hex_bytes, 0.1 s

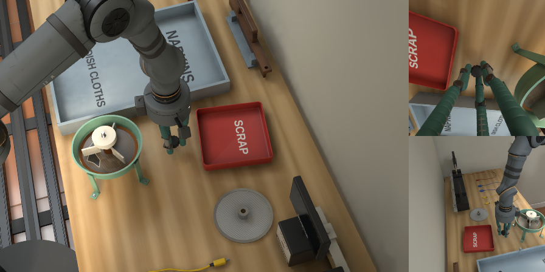R -120 1152 730, -1 100 -1, -38 -1 -93, 28. Camera 1187, -3 84 54, 100 4 0

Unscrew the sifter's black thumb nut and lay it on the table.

8027FA8497F57F78E0D85
